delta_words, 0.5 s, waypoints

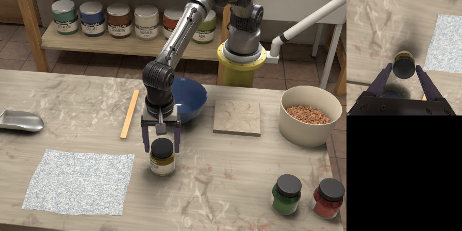R -32 804 728, 1 100 1, -100 1 4, 66. Camera 881, 0 69 73, 100 0 0

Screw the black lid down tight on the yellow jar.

R up 20 near 1 ccw 14
